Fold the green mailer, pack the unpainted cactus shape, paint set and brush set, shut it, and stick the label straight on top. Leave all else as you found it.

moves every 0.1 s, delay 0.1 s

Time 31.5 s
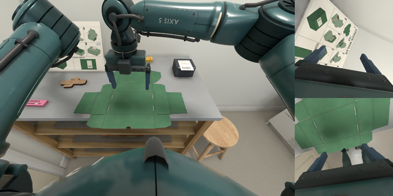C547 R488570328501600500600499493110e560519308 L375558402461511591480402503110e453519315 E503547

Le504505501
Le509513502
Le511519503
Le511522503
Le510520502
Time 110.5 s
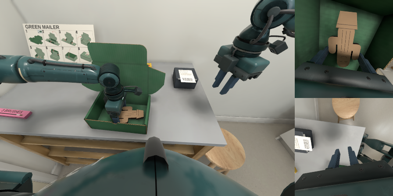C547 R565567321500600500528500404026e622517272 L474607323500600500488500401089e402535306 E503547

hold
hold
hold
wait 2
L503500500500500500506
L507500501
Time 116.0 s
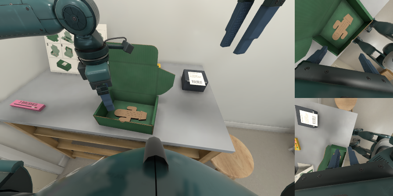C547 R547527309500600500528500404026e609497275 L472567314500600500528500404100e398516298 E503547

B500499560
B500500564
B500500570
B500499574
B499499579
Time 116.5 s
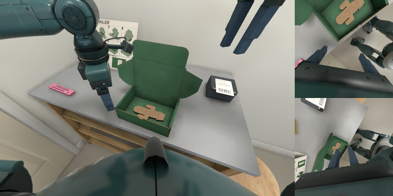C547 R547527309500600500528500404026e609497275 L472567314500600500528500404100e398516298 E503547

B499499580
B500499582
B500499584
B500500585
B500500585
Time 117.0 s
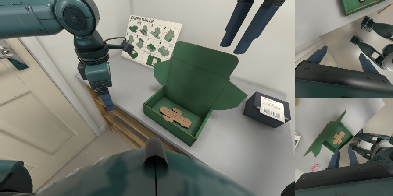C547 R547527309500600500528500404026e609497275 L472567314500600500528500404100e398516298 E503547

B500499584
B500499582
B499499579
B499499576
B500499572
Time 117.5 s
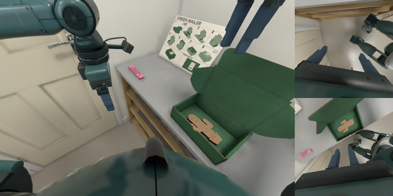C547 R547527309500600500528500404026e609497275 L472567314500600500528500404100e398516298 E503547

B500499568
B500500562
B500500556
B500500550
B500499543
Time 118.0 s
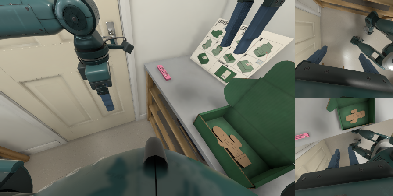C546 R547527309500600500528500404026e609497275 L472567314500600500528500404100e398516298 E503547

B500499535
B500500528
B500500520
B500500512
hold
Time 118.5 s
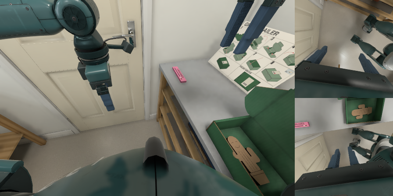C547 R547527309500600500528500404026e609497275 L472567314500600500528500404100e398516298 E503547

hold
hold
hold
R524500511500506500540e510502489
R549500523500512500540e519505481
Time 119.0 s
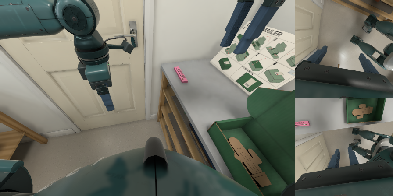C547 R547527309500600500528500404026e609497275 L472567314500600500528500404100e398516298 E503547

R561500528500515500540e519505478
R560500528500514500540e514502481
R560499528500514500539e510502485
R560499528500515500500e508505493
R560500528501515499500e505507499
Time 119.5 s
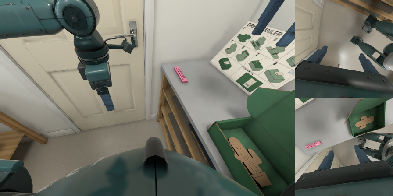C547 R576527322499600499504499400065e617499265 L472567314500600500528500404100e398516298 E503547

R560501528501515499500e502506504
R560501528500514499500e498504508
R560501527500514499500
R561504522500515499500
R561510515500517499500
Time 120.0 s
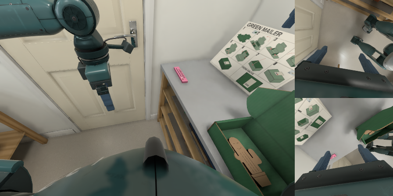C547 R611527337499600500475499403086e617502268 L472567314500600500528500404100e398516298 E503547

R558520501500517499500
R553528486501516499500
R549534474501516499500
R545536468500515500500
R542537466500514500500
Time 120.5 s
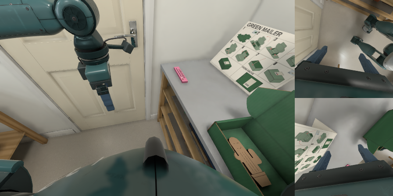C547 R637538333500600500450500414086e624510264 L472567314500600500528500404100e398516298 E503547

R542537466500515500500
R541537466500515500500
R542538466500514500500
R541537467500514499500
R541536467499514499500
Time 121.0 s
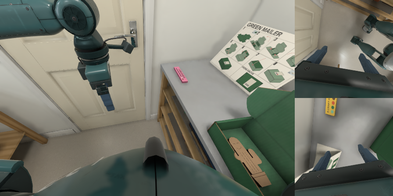C547 R659558315499600500428500430086e634525247 L472567314500600500528500404100e398516298 E503547

R541537466499515500500
R542538466500515500500
R542537466500514500500
R542537466500514500500
R541537466500515499500
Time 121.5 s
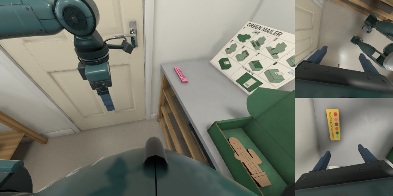C547 R683580295499600500411499454086e636535237 L472567314500600500528500404100e398516298 E503547

R539534468500514499500
R525521480500508499500
hold
hold
R500499501500500500500
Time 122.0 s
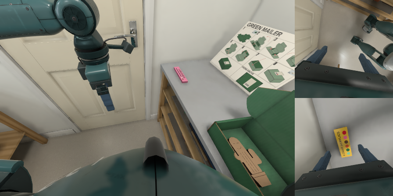C547 R696591284500600500405500468086e636537237 L472567314500600500528500404100e398516298 E503547

R500500500
hold
R499502501
R499515501500502500500
R500530500500503500500
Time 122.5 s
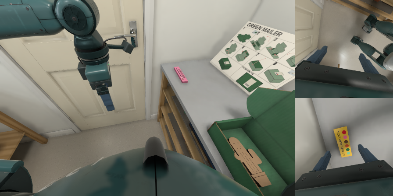C547 R696592284500600500405500468086e637537238 L472567314500600500528500404100e398516298 E503547

R500537500500503500500
R500536500
R500527500
R500518500500500500461
R500509501
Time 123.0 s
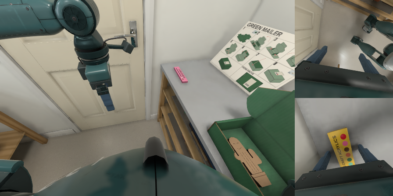C547 R696609284500600500404500472085e636539240 L472567314500600500528500404100e398516298 E503547

hold
hold
hold
hold
hold
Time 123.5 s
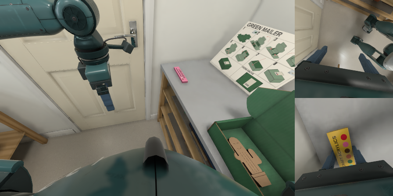C547 R696611284500600500404500472049e636539241 L472567314500600500528500404100e398516298 E503547

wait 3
R500486500
R500470500
R499455500
R499446499
R500442499
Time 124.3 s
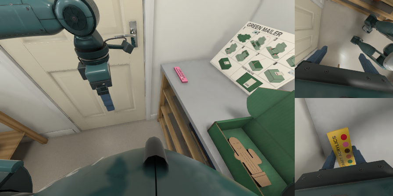C547 R696596284500600500404500472049e636538238 L472567314500600500528500404100e398516298 E503547

R500445500
R500465500
R499488500
hold
hold
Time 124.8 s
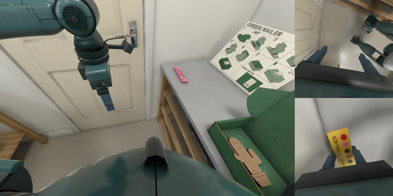C547 R696578284500600500404500472049e636535239 L472567314500600500528500404100e398516298 E503547

hold
B500500495
B500500486
B500500475
B500500465
B500500456
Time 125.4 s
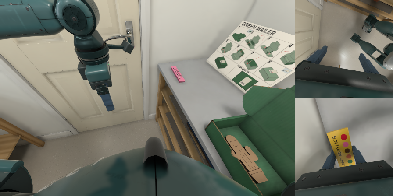C547 R695578284500600500404500472049e636535239 L472567314500600500528500404100e398516298 E503547

B500500448
B500500440
B501500433
B501500428
B500500423
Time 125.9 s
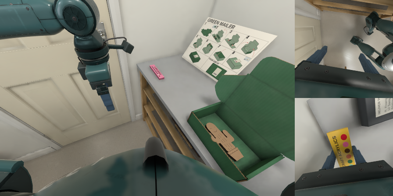C547 R695578284500600500404500472049e637535235 L472567314500600500528500404100e400516301 E503547

B500500420
B500501418
B500501418
B500500419
B501500421
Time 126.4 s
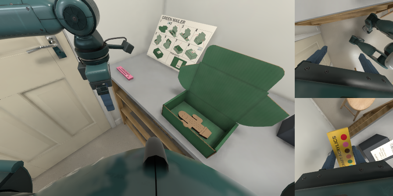C547 R695578284500600500404500472049e636535239 L472567314500600500528500404100e398516298 E503547

B501500425
B500500429
R500499500 B500500435
B500500443
B500500451
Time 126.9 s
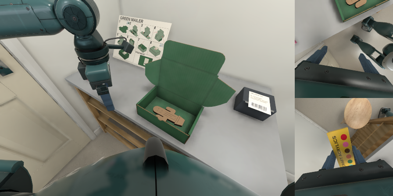C546 R695578284500600500404500472049e636535239 L472567314500600500528500404100e398516299 E503547

B500500459
B500500469
B500500479
B500500489
hold
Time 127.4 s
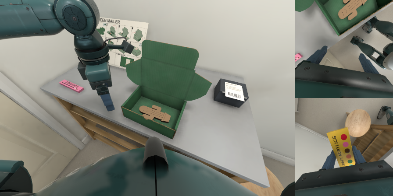C547 R696578284500600500404500472049e636535239 L472567314500600500528500404100e398516298 E503547

hold
hold
hold
R497500500 L498500502500500500460
R482500501500498500500 L489503510500500500460
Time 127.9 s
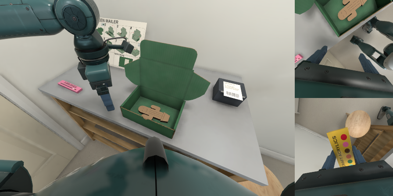C547 R696578284500600500404500472049e636535239 L472567314500600500528500404100e398516298 E503547

R466499501500496500500 L478505520500499500460
R455498501500495500500 L472506526500499500460
R447499502500494500500 L466507531500499500462
R439500503500494501500 L462509535
R434499502500493501500 L459510538500499500500
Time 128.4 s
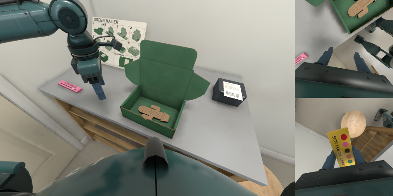C547 R681578285501600500406501466049e636544226 L463569323500600500529500404066e392521295 E503547

R434499502500493501500 L462509535500499501500e492506493
R434500503500493501500e497502484 L476505522501499501500
R434500503500493501500e498496488 L491501508
R433500502500492501500
R433500503500492501500
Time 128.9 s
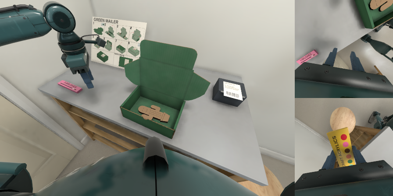C547 R643578287501600500411501454049e634549216 L446573339500600500530500405042e388524292 E503547

R433500503499493501500
R433499504499493501500
R434500506500493502500
R434500510500493502500
R434500514500493501500
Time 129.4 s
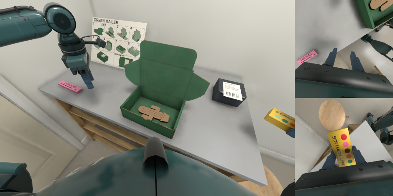C547 R609579289501600500418501442049e636544222 L446573339500600500530500405042e388524292 E503547

R434500517499492501500
R433500517499492501500e493470563
R433499515500493501500e485466564
R434499510500493501500e477468563
R433499506500493501500
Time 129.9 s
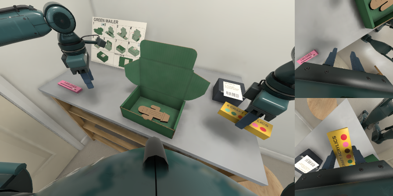C547 R574578297501600500427501432049e634529252 L446573339500600500530500405042e388524292 E503547

R432500502500493501500
R433500500500493501500
R434500500500492501500e449479554
R435500503500493501500e444482548
R436499510500493501500e440488543
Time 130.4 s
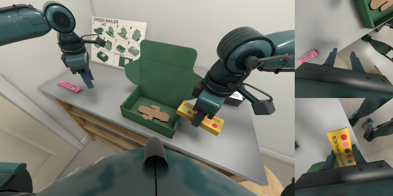C547 R540578299501600500437501423049e613516284 L446573339500600500530500405042e388524292 E503547

R438500518499493501500e440495537
R441502527499492501500e444499530
R448507534500492501500
R471519542500492501500
R494529544500492501500
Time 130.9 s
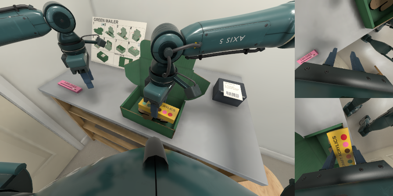C547 R510579310501600500448500415049e584514302 L446573339500600500530500405042e388524292 E503547

R504522531
R502508513501498501500
hold
R500500500
R500503501
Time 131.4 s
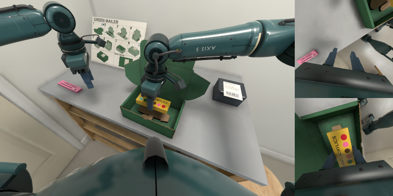C546 R509587323500600500454500411049e581520305 L446573339500600500530500405042e388524292 E503547

R501516503
R502529504
R502537504
R502537504
R501528503
